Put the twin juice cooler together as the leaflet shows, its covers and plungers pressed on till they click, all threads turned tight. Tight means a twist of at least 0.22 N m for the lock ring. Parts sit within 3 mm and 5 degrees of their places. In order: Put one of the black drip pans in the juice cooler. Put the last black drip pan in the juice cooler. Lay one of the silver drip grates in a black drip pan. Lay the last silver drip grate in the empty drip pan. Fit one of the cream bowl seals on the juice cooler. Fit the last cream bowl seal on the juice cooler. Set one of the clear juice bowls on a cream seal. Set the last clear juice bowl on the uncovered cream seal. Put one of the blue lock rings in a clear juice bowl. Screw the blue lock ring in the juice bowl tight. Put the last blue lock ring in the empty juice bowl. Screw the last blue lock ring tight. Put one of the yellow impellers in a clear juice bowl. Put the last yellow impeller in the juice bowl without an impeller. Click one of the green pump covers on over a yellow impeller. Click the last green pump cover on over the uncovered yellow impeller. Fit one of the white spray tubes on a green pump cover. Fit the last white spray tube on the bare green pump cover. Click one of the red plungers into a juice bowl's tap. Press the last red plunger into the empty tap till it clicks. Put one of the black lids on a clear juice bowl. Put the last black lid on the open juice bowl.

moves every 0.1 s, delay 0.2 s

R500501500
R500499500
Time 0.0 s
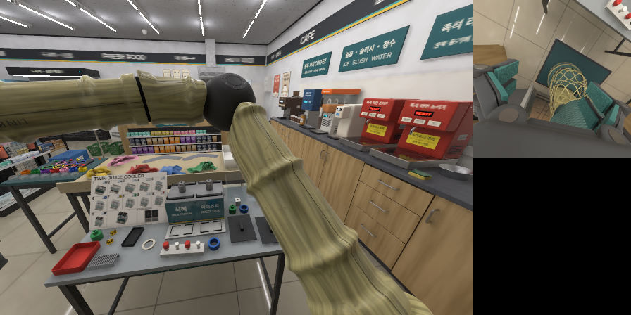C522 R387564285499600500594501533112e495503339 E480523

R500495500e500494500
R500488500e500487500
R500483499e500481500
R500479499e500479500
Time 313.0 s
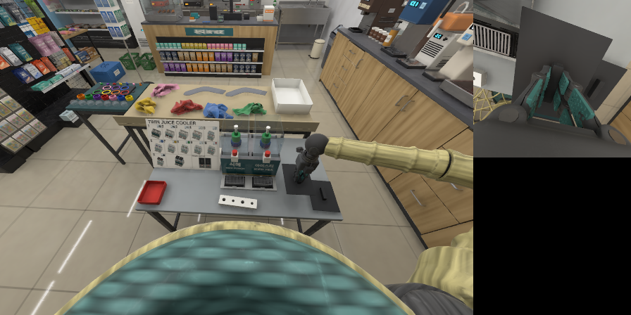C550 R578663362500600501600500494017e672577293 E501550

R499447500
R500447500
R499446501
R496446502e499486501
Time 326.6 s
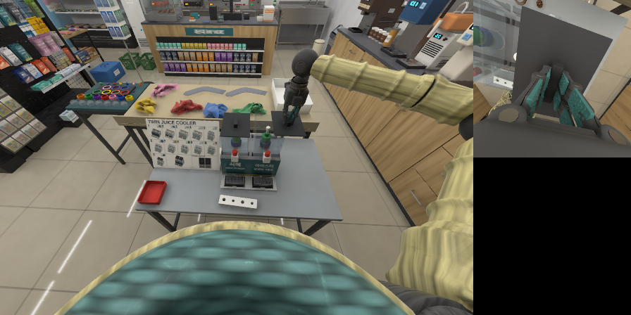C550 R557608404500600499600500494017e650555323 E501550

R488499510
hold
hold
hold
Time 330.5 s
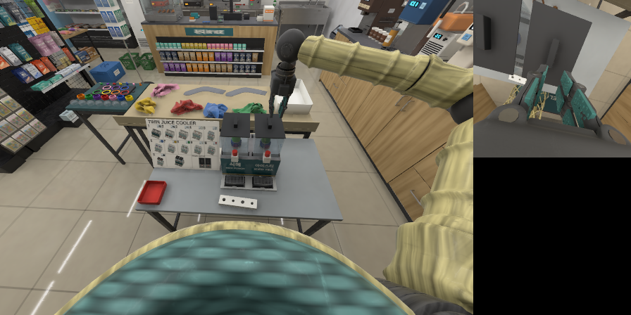C550 R542593394500600501600500494027e641547330 E501550

R509495460e520499478
R506497471e514502485
R503499483e507500492
hold
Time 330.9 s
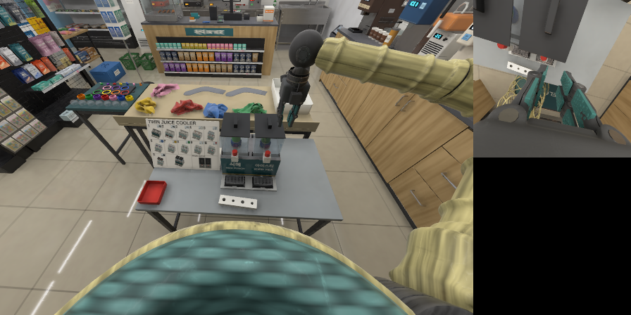C550 R546590376500600501600500494027e651546320 E501550

R500501499
hold
hold
hold
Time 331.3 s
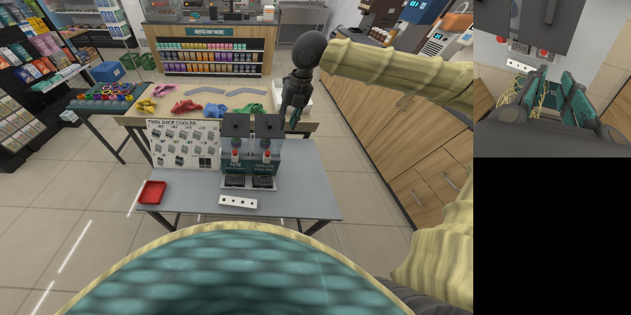C550 R547590373500600500600500494027e653546317 E501550

hold
hold
hold
hold
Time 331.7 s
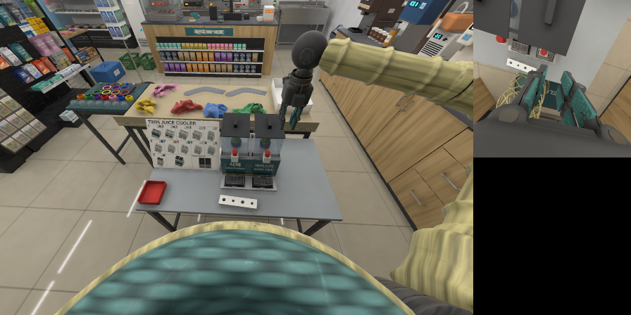C550 R547590373500600500600500494027e653546317 E501550

hold
hold
hold
hold
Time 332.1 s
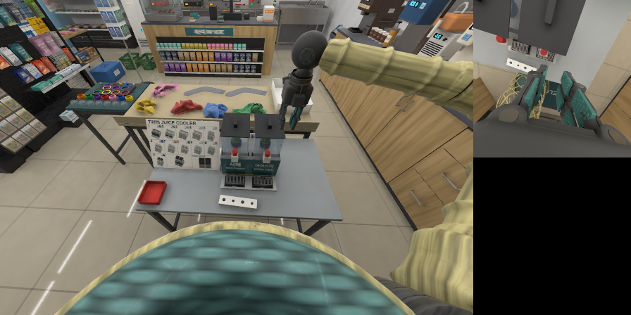C550 R547590373500600500600500494027e653546317 E501550

done
